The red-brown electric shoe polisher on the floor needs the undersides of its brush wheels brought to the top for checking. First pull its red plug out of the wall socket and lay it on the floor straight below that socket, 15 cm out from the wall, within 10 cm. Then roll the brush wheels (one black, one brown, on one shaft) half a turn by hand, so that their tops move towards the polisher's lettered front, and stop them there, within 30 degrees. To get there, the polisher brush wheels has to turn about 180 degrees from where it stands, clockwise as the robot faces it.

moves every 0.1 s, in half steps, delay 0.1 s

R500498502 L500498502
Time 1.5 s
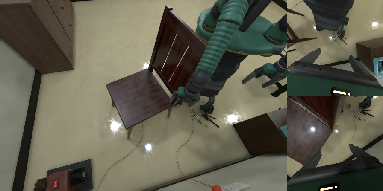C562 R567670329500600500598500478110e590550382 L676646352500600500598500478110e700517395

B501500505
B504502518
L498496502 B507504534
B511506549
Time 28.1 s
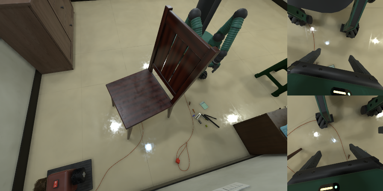C562 R635757462500600500600500501110e612634513 L695761471500600500600500501110e709632518

B492501498
B498499498
B499492495
B498483489
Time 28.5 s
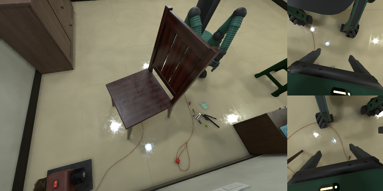C562 R633757464500600501600500500110e610634515 L693761472499600500600501500110e708632520

B497473483
R498498500500500500500 B496465478
B494458472
B492451467
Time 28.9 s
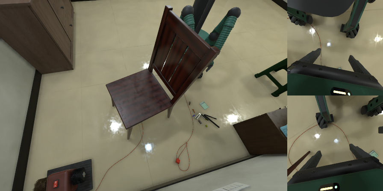C562 R607757470500600501600500492110e592634522 L668761473500600500600500492110e690632519

B492445464
B491440461
B490437459
B490435457
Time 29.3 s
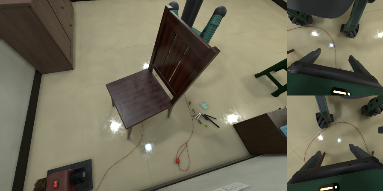C562 R574757481500600501598500481110e561634536 L635761478500600500598500481110e658632522

B490434456
B489434457
B490436458
B491439460
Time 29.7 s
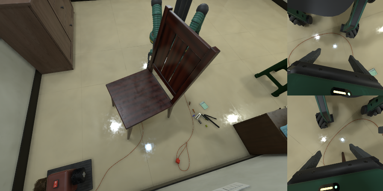C562 R529757502500600501594500467110e529634556 L589761490500600500594500467110e623632529

B491444463
B492449466
B493456470
B495463476
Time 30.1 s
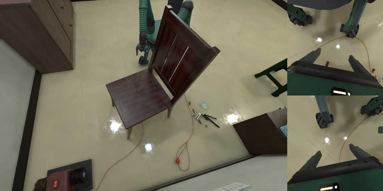C562 R505757518501600500591500458110e506634574 L563761501500600500591500458110e596632538

B496471481
B498480487
B499489493
B501496497
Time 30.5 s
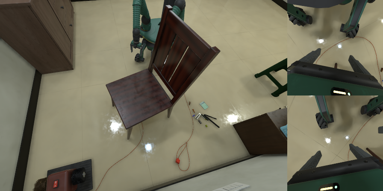C562 R493757527501600500589500454110e497634583 L551761507500600500589500455110e586632542

B505496498
B512492497
B519486494
B525481492
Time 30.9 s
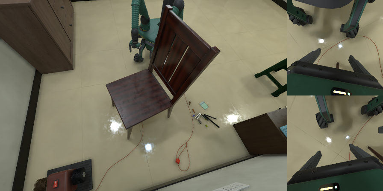C562 R487757525500600501588500453110e492634581 L545761504500600500589500453110e580632539

B530478490
B536474488
B541471487
B545467486
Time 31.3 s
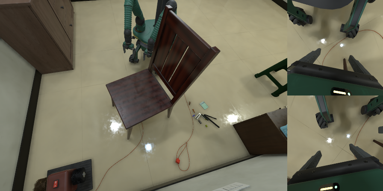C562 R467757519500600501587500450110e473634575 L524761497500600500587500450110e560632530

B548464484
B551462483
B554461483
B555460482
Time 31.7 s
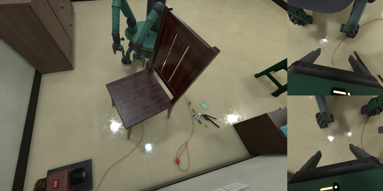C562 R438757512500600501584500446110e447634568 L493761487500600500584500446110e531632519

B555459481
B555459482
B554460482
B553462483
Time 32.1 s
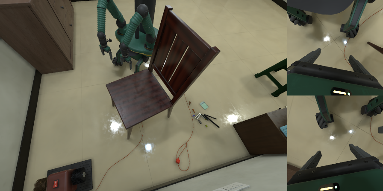C562 R405757507500600501581500441110e417634562 L459761478500600500581500441110e499632508

B550464484
B547466485
B543468486
B538471487
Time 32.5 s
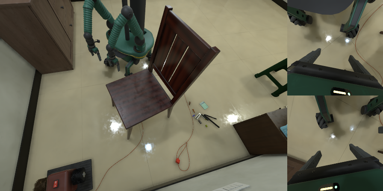C562 R377757503501600501578500437110e392634557 L430761472500600500578500437110e471632500

B533476489
B528480491
B522484493
B515489495
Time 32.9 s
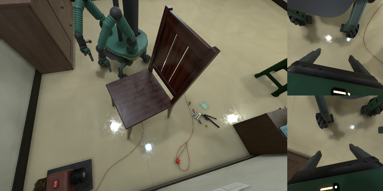C562 R359757502501600501576500435110e377634555 L410761469500600500576500435110e453632496

B509494497
hold
hold
hold
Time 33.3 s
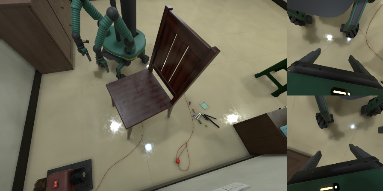C562 R357757502500600501576500435110e374634555 L409761469500600500576500435110e451632495

hold
hold
E508500
E528499
E556498
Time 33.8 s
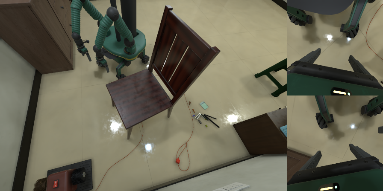C562 R357757502500600501576500435110e374634555 L409761469500600500576500435110e451632495

E587497
E615496
E637496
E652495
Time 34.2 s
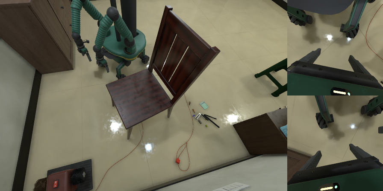C562 R357757502500600501576500435110e374634555 L409761469500600500576500435110e451632495

E659495
E659495
E650495
E634496
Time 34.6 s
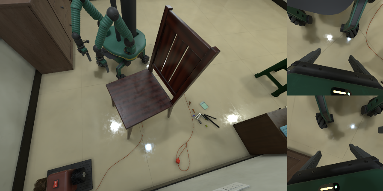C562 R357757502500600501576500435110e374634555 L409761469500600500576500435110e451632495

E611496
E583497
E551498
hold
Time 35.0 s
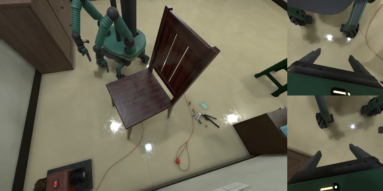C562 R357757502500600501576500435110e374634555 L409761469500600500576500435110e451632495

hold
hold
hold
hold
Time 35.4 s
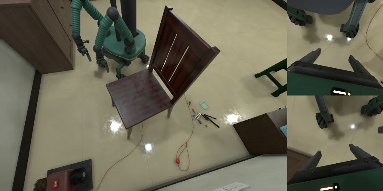C562 R357757502500600501576500435110e374634555 L409761469500600500576500435110e451632495

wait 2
B502500501
B507498503
B513497505
B519496508
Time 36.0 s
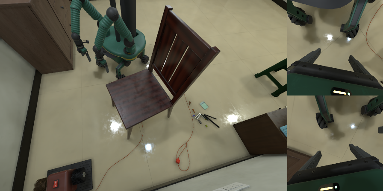C562 R355757499500600501576500435110e372634553 L407761466500600500576500435110e449632493

B524494510
B529493512
B535492515
B540491517
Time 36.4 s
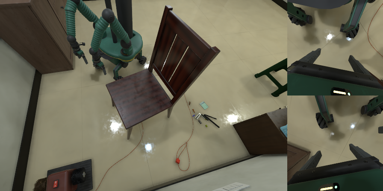C562 R345757486500600501579500439110e361634542 L398761455500600500579500439110e440632485

B544490519
B548490521
B552489522
B556488523
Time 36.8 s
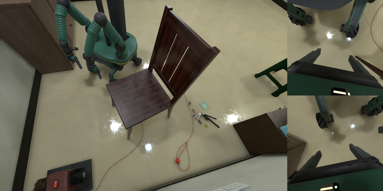C562 R334757468500600501582500443110e345634523 L389761441500600500583500444110e428632471

B560487525
B563486527
B565486528
B566486528
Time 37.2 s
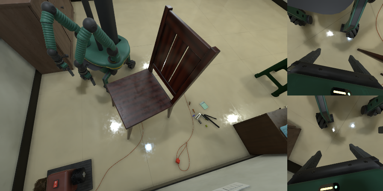C562 R319757441500600501587500450110e325634497 L376761419500600500587500451110e412632452

B568486528
B569485529
B570485530
B570485530
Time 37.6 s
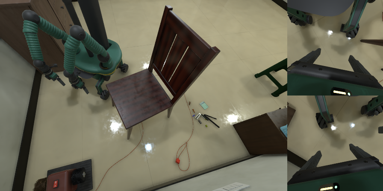C562 R303757406500600501591500459110e306634466 L362761389500600500592500460110e397632430

B569485529
B568486529
B567486529
B565486528
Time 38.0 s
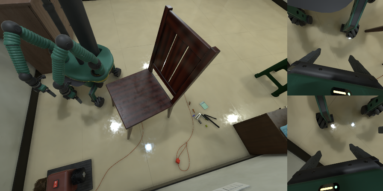C562 R294757378500600501594500467110e290634434 L354761366500600500594500467110e384632406

B563486526
B561487525
B557488524
B553488523
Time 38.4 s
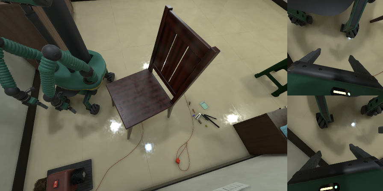C562 R287757349500600501597500475110e278634404 L347761342500600500597500475110e374632384

B550489522
B546490520
B541491517
B536492515
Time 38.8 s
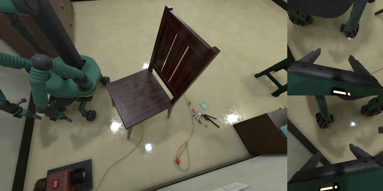C562 R283757326500600501598500481110e271634381 L344761323500600500598500481110e367632367

B531493513
B525494511
B520495509
B515497506
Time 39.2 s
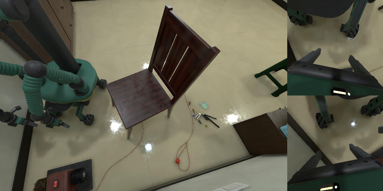C562 R281757313500600501599500484110e267634368 L342761312500600500599500485110e364632357

B509498504
B504499502
B507502502
B517506505
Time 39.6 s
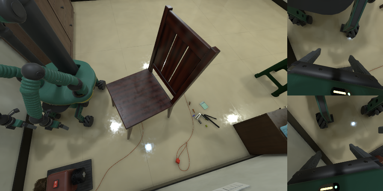C562 R281756310500600500599500485110e267634364 L342761309500600500599500485110e364632354

B529509510
B539513514
B547516516
B554518518
